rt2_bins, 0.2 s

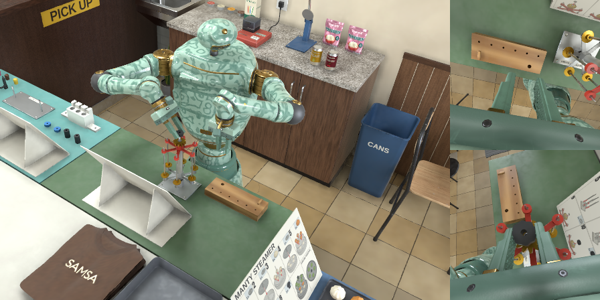R 471 -12 287, 18 65 -74, 96 -28 0, 29. L 506 181 294, 0 2 -100, -26 -96 -2, 28. Base. Camera 1769 511 1356, -75 -19 -63, -29 95 6

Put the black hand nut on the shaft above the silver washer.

0 128 128 125 128 128 128 211 128 128 128 128 128 128 190 128 128 128
